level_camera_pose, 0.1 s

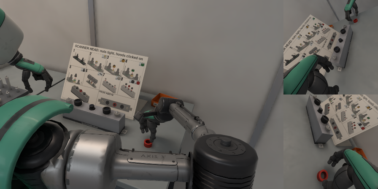R 55 549 642, 1 100 0, -41 0 91, 45, tips 15 17 125, 24 77 126, 6 77 125, -10 41 66, -22 39 60. L -410 442 779, 0 100 0, -92 0 -39, 45, tips 15 -17 124, 24 -77 125, 6 -77 125, -10 -40 66, -22 -39 59. Base. Camera 598, 3 50 87, 100 -5 0
R514637410501600500459500591045t500500500i500500500m500500500r500500500l500500500 L397611445500600500408500461045t500500500i500500500m500500500r500500500l500500500 B500500500

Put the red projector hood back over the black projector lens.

R515638410501600500459500591045t499499500 Lt500501500l500500499
